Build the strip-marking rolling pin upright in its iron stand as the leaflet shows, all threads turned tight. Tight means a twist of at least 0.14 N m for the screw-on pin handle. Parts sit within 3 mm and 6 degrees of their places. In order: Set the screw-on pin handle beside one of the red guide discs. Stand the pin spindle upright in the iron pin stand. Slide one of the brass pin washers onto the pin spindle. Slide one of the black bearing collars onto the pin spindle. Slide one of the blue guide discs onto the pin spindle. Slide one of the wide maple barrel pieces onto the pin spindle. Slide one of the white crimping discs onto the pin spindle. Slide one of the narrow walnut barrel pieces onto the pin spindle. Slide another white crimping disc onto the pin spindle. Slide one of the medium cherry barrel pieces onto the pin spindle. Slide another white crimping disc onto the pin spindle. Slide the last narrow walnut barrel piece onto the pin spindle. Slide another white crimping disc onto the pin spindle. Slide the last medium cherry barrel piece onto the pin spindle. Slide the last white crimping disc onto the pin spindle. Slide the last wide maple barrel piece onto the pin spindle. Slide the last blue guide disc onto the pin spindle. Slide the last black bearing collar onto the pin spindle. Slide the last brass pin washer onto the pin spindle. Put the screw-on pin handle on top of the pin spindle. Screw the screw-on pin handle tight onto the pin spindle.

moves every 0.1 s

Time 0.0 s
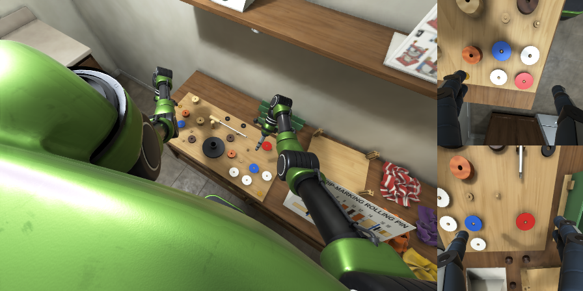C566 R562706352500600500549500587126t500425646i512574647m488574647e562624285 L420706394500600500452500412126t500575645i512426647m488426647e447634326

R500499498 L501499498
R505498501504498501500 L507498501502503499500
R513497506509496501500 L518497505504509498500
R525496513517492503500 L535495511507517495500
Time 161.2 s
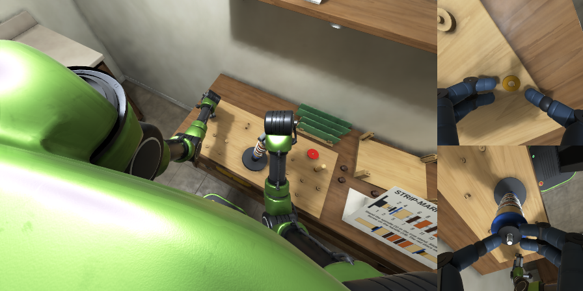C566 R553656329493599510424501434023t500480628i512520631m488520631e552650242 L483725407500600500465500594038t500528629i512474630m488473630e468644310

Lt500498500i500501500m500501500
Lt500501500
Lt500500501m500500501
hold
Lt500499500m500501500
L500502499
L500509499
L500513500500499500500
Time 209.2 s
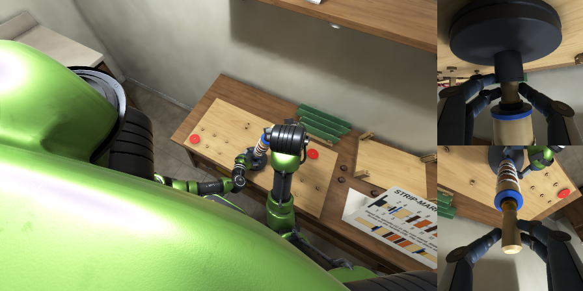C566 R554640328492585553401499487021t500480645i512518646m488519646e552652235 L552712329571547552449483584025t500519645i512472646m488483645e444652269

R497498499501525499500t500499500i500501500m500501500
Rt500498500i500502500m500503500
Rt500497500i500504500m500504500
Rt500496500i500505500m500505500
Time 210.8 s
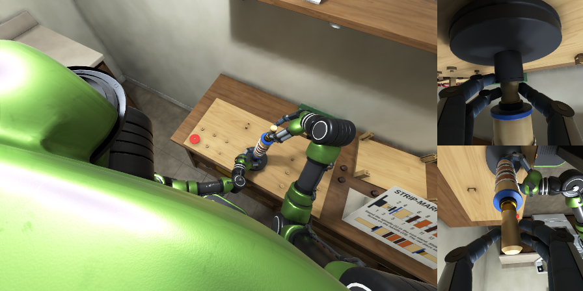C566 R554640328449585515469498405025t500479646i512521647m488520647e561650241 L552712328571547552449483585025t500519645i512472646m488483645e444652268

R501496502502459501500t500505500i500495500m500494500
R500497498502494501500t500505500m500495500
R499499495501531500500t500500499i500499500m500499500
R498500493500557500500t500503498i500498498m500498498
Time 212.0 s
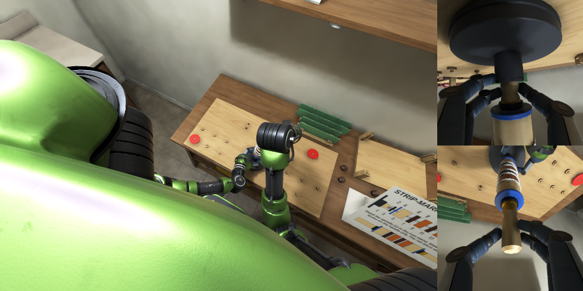C566 R554640327502584555400500504022t500480645i512519646m488520647e550652236 L552712328571547552449483585025t500519645i512472646m488483645e445652268

R502499500499473500500t500497500i500503500m500503500
R504499500499447500500t500496500i500504500m500504500
R505500500500432500500
R504499502501427501500i500502500
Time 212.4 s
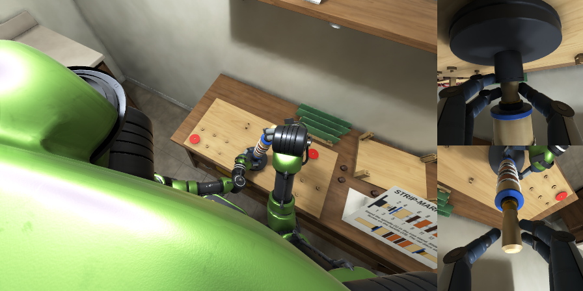C566 R554640328485585551404500472028t500477645i512522646m488523647e554652232 L552712328571547552449483585025t500519645i512472646m488483645e444652268

R503498503502426501500t500499500i500502500
R502497505502425501500t500504500i500496500m500495500
R502497505502425501500
R502497504502435501500t500504500m500495500
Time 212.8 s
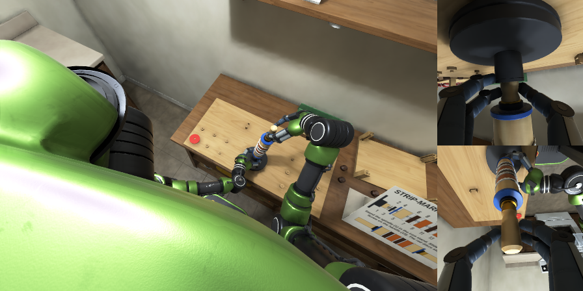C566 R554640329449584517465498406025t500478645i512521646m488521647e560651240 L552712328571547552449483585025t500519645i512472646m488483645e444652268

R502497502502455501500t500504500i500496500m500495500
R500497499501486501500t500499500i500501500m500495500
R499498496501523500500t500502499i500498499m500498499
R498499494500552500500t500506498i500496499m500496498
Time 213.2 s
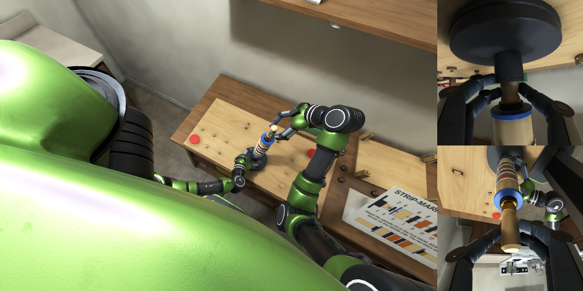C566 R554640328446584503493499400023t500479645i512520646m488518647e563649246 L551712328571547552449483585025t500519645i512472646m488483645e444652268

R498499493500568499500
R497499493501573499500t500507498i500496499m500495498
R497499494501574499500t500507498i500495499m500494498
R496499495502574499500
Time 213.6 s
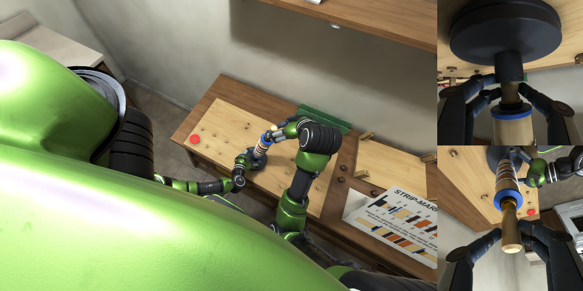C566 R554640328463584539425499433021t500480645i512519646m488518646e556652232 L552712329571547552449483584025t500519645i512472646m488483645e444652269

R496498496501576499500
R495498497502569498500t500505499i500497499m500496499
R496498498501547499500t500501500i500499500m500499500
R498498499501516499500t500499500i500501500m500501500
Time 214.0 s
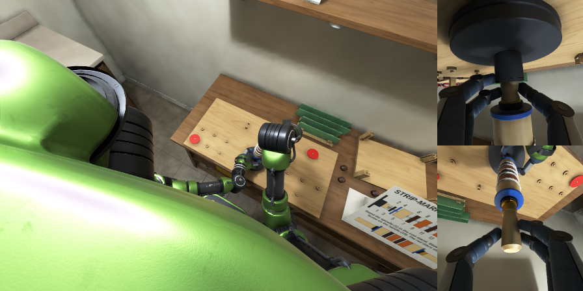C566 R554640327501584555400500502022t500480645i512519646m488518647e550652236 L552712328571547552449483585025t500519645i512472646m488483645e444652268

R502499500500479500500t500498500i500503500m500502500
R504499500499451500500t500497500i500504500m500504500
R505500500499434500500t500496500i500504500m500504500
R504499502500428500500
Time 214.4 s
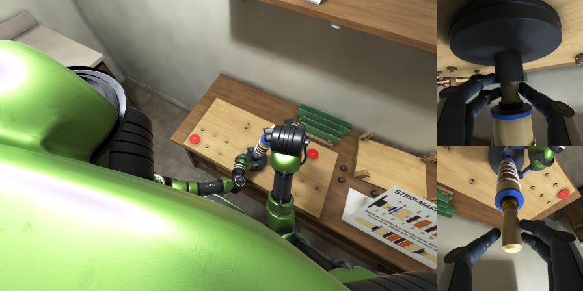C566 R554640328481585550406499466029t500477645i512523646m488522647e554652232 L552712328571547552449483584025t500519645i512472646m488483645e444652269

R503498503502426501500m500503500
R503497505502425501500t500505500i500494500m500495500
R502497505502425501500t500508500i500490500
R502497505502431501500t500505500i500495500
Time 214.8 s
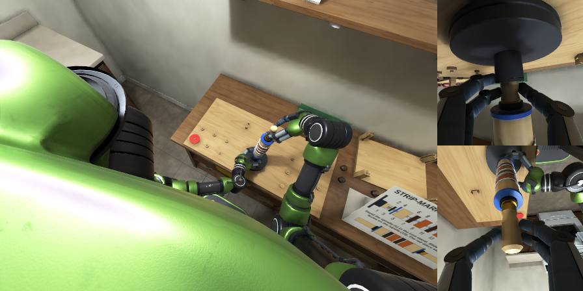C566 R554640329450585519461498408024t500479646i512520647m488520647e560651240 L552712328571547552449483584025t500519645i512472646m488483645e444652268

R502497503502451501500t500501500i500501500m500494500
R501497500502478501500t500502499i500497499m500498499
R499498496501517500500t500506498i500493498m500497498
R498499494501547500500t500507498i500492498m500497498
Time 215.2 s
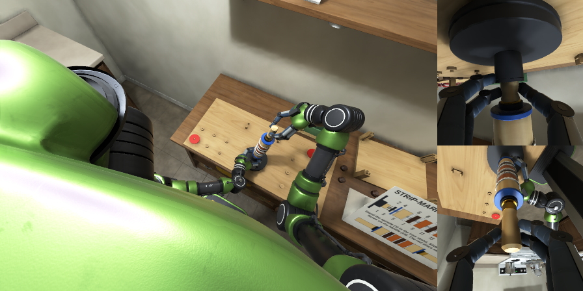C566 R554640328446584502496499400022t500480646i512520647m488518647e564648247 L552712328571547552449483585025t500519645i512472646m488483645e444652268

R498499493500566500500m500496499
R497498493501572500500t500507498m500495499
R497498494501574499500t500508498i500493498
R496498495501574499500t500509497i500492498m500494498
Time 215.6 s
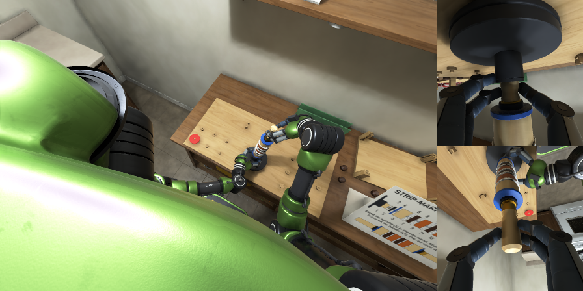C566 R553640328462584538428499430021t500480645i512519647m488518647e556652233 L552712329571547552449483584025t500519645i512472646m488483645e444652269

R496498496501576499500
R495498497502573499500t500506498i500494498m500496499
R496497498502552498500t500502499i500498499m500499499
R497498498501527499500t500499500i500501500m500501500
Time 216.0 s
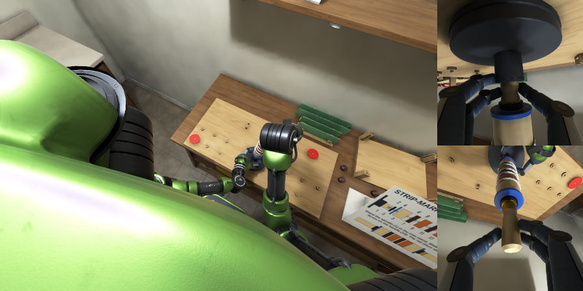C566 R554640328500584555400500501021t500480645i512519647m488518647e551652236 L552712328571547552449483585025t500519645i512472646m488483645e444652268

Rt500498500i500502500m500502500
Rt500497500i500503500m500503500
Rt500496500i500504500m500505500
R499499499t500495500i500504500m500505500 Lt500474488m500524489
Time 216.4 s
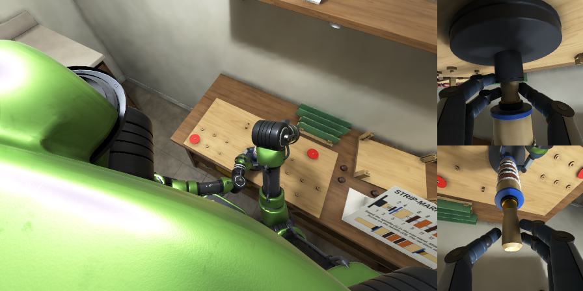C566 R554640327505584555400500509028t500477646i512523647m488521647e550651237 L552712328571547552449483584025t500519645i512472646m488483645e444652268

Rt500497500
hold
hold
R502500499500477500500
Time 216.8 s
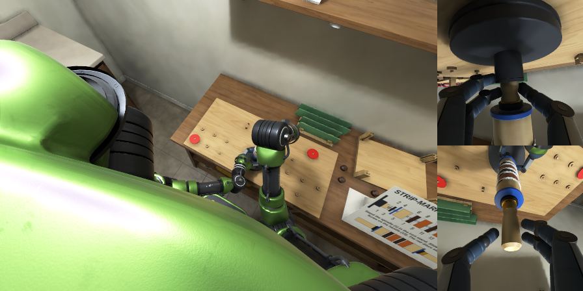C566 R554640327504584554400500509034t500474646i512525647m488525647e550651238 L552712328571547552449483585025t500519645i512472646m488483645e444652268

R505501500499453500500
R506501500499435500500
R506499501501428500500
R504498502502426501500
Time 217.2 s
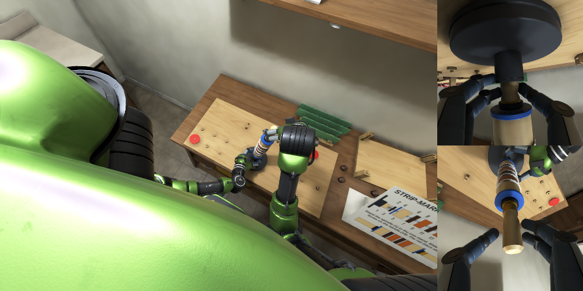C566 R554640328478585548408499461034t500474646i512525647m488525647e555652232 L552712328571547552449483585025t500519645i512472646m488483645e444652268

R503497504502425501500t500504500i500495500m500496500
R502497505502425501500t500508500i500492500m500492500
R502497505502429501500t500504499i500496499m500497499
R501496503502446501500t500503500i500497500m500497500
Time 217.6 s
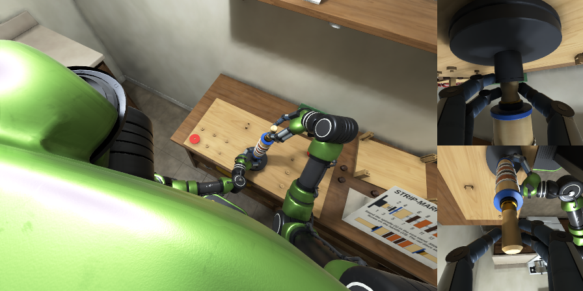C566 R554640329448585511477498403024t500479646i512521647m488520647e562650243 L552712328571547552449483585025t500519645i512472646m488483645e444652268

R501497501502471501500
R499498497501509500500t500504499i500496499m500497499
R499499494501542500500t500507498i500494498m500494498
R497499492501564500500t500509497i500492498m500493498
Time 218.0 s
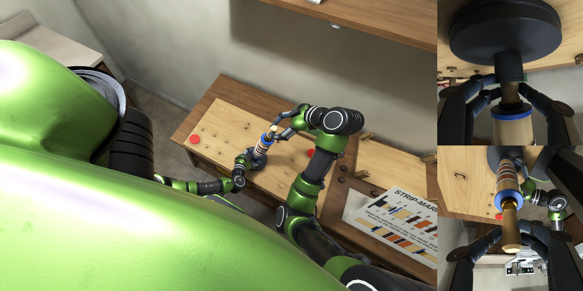C566 R554640328446584503492499400023t500480645i512520647m488520646e562649244 L551712328571547552449483585025t500519645i512472646m488483645e444652268

R497499493501572500500i500494498
R497499494501574499500i500494498m500493498
R497499495501574499500
R496498496501575498500
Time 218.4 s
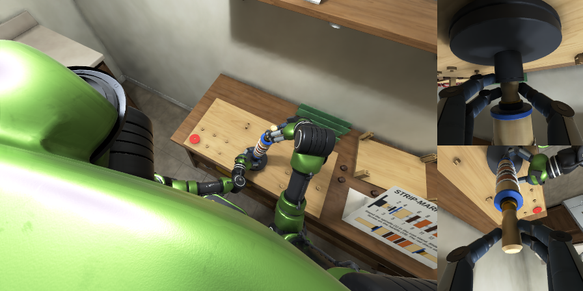C566 R554640328469585543418499443021t500481645i512519646m488519646e555652232 L552712329571547552449483584025t500519645i512472646m488483645e444652269

R495498497502575498500t500507498i500495499m500495499
R495497498502557498500t500503499i500498499m500498499
R496498498502531499500t500499500i500501500m500501500
R500498499500493500500t500498500i500502500m500502500
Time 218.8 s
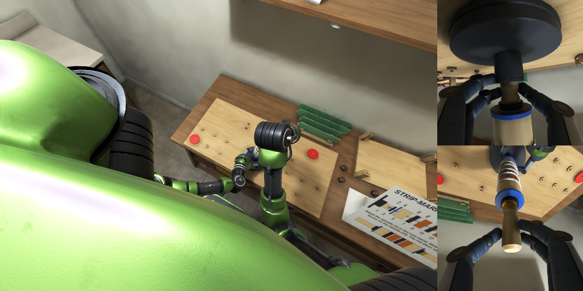C566 R554640327504584555400500506023t500480645i512519646m488520646e550651236 L552712328571547552449483585025t500519645i512472646m488483645e445652268

R503499500499461500500t500497500i500503500m500503500
R505500500499439500500t500496500i500504500m500504500
R505500501500430500500
R504499502501426501500t500497500
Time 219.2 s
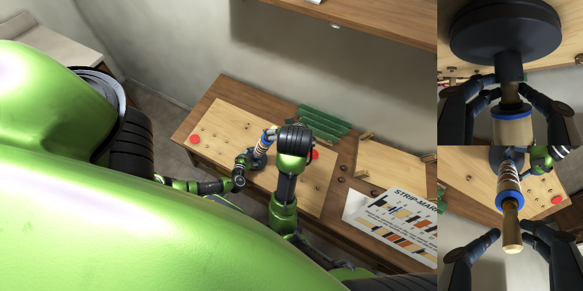C566 R554641328476585547411499455030t500476645i512523646m488524646e554652232 L552712329571547552449483584025t500519645i512472646m488483645e444652269

R503497504501425501500t500502500i500498500m500498500
R502497505502425501500t500505500i500493500m500490500
R502497505502426501500i500495500
R502497504502442501500t500505500i500495500m500495500
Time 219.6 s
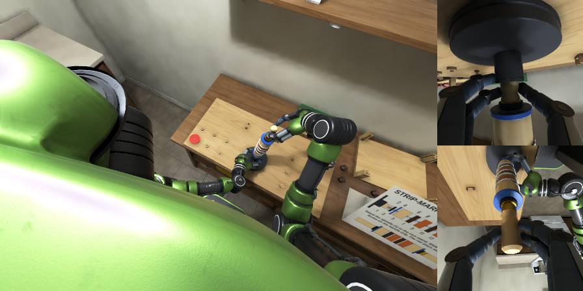C566 R554640329449585513473498404023t500479645i512520647m488518647e561650242 L552712328571547552449483585025t500519645i512472646m488483645e444652268

R501497502502465501500t500501500i500499500m500500499
R500498498501502501500t500504499i500495499m500499499
R499499495501537500500t500506497i500492497m500495498
R498499493500560500500t500508497i500491497m500493498
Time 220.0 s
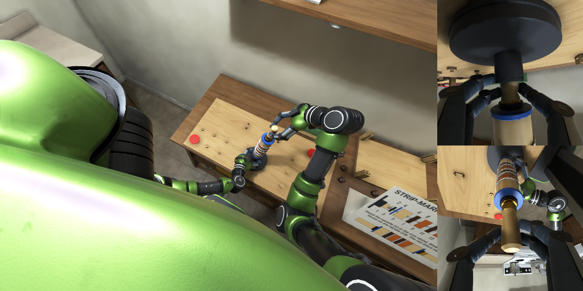C566 R554640328446584506487499401022t500480645i512520647m488518646e563649244 L552712328571547552449483585025t500519645i512472646m488483645e444652268

R497499492501571499500
R497498493501573499500t500508498
R497498495502574499500
R497498496502575499500
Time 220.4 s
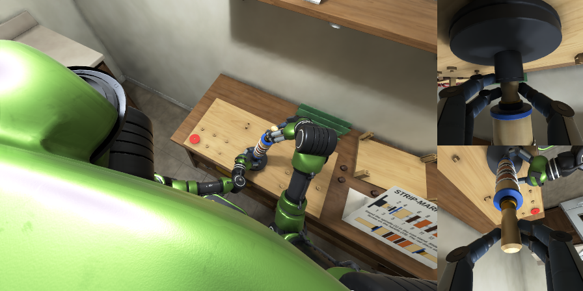C566 R554640328467585542420499439020t500480645i512519647m488516646e555652232 L552712329571547552449483584025t500519645i512472646m488483645e444652269

R496498497502576499500
R496497498502562499500t500504499i500496499m500498499
R496497498501537499500t500499500i500501500m500501500
R499498499500502499500t500498500i500502500m500502500
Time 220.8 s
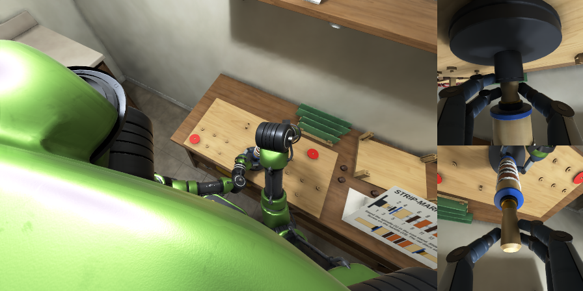C566 R554640327503584555400500506022t500479646i512520647m488517646e550651236 L552712328571547552449483585025t500519645i512472646m488483645e445652268

R502499499499470500500t500497500i500503500m500503500
R505500500499449500500t500497500i500504500m500504500
R505499500500439500500t500499500i500501500
R504498502501435500500t500505500i500495500m500496500
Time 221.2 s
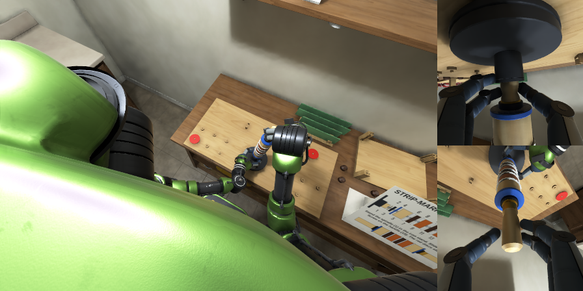C566 R554640328485585551404500472028t500476646i512523647m488520646e554652232 L552712328571547552449483584025t500519645i512472646m488483645e444652268

R503498503501434501500m500496500
R503498503502446501500t500505500i500495500m500496500
R502497502502464500500t500501499i500498499m500501500
R500498499501495500500t500504498i500495498m500498499
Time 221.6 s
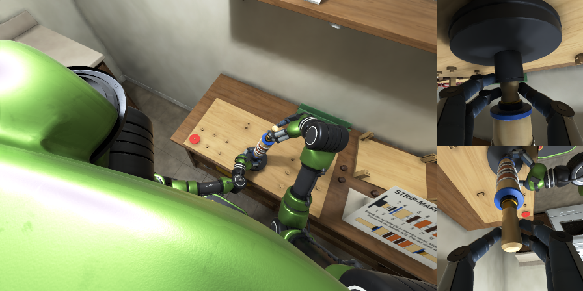C566 R554640328455584529446500416022t500480646i512521648m488517646e558652236 L552712328571547552449483585025t500519645i512472646m488483645e444652268

R498499496501527500500t500507497i500492497m500496498
R496499494500551500500t500508497i500491497m500494498
R495499494501564499500
R495498495501569499500m500497499
